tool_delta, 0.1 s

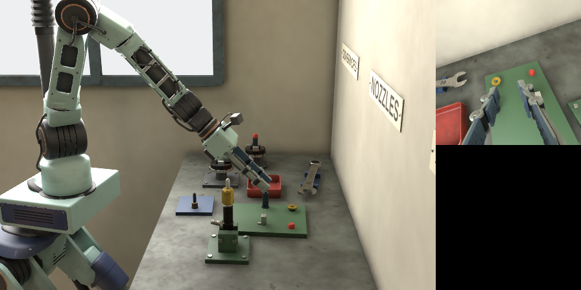R 109 529 1312, 70 70 -11, -16 0 -99, 37. Base. Camera 640, 0 31 95, 100 1 0

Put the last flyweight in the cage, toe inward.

R484539511499502501500 B500500500
